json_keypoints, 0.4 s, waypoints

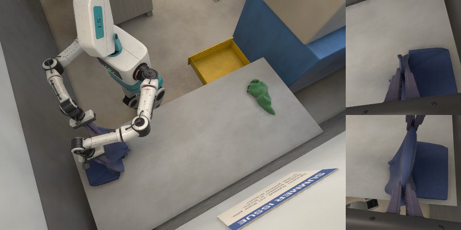R 473 165 1035, 8 38 -92, 89 -45 -10, 11. L 558 332 1033, 2 27 -96, 89 -45 -10, 9. Base. Camera 383 718 2154, -24 -23 -94, -64 77 -2
{"right": {"points": [463.1, 119.6, 1145.5, 459.2, 171.7, 1036.4, 486.3, 158.1, 1033.2]}, "left": {"points": [555.4, 298.7, 1148.1, 571.1, 325.1, 1031.2, 545.4, 338.0, 1034.2]}, "base": [0.0, 0.0, 0.000]}

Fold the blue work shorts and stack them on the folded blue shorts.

{"right": {"points": [457.5, 134.3, 1145.3, 455.2, 185.5, 1036.1, 478.2, 174.6, 1033.5]}, "left": {"points": [545.1, 316.5, 1147.9, 558.5, 344.3, 1031.2, 535.0, 355.0, 1034.0]}, "base": [0.0, 0.0, -0.013]}
